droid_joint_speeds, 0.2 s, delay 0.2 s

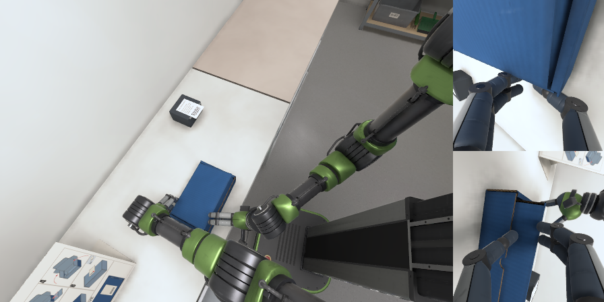R joints -52 -7 96 -20 -75 40, 453 63 113, 88 16 -45, 42 21 88, 29, tips 0 -25 146, 12 21 146, -12 21 146. L joints -10 37 36 -6 -71 -87, 643 54 59, -6 -56 -82, 15 81 -56, 13, tips 0 15 145, 12 -15 146, -12 -15 146. Torso joints 805. Base. Camera 355 138 903, 16 -39 -91, -96 -29 -4

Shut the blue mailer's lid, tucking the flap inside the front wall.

[0.22, 0.25, -0.14, 0.44, -0.50, -0.14, 0.73, 0.000, 0.000, 0.000, 0.000, 0.010, 0.003, 0.000, 0.007, 0.004, 0.00, 0.01, -0.03, 0.00, 0.01, 0.00, 0.90, 0.000, 0.000, 0.000, 0.000, 0.000, 0.000, 0.000, 0.000, 0.000, 0.000, 0.000, 0.000, 0.00]
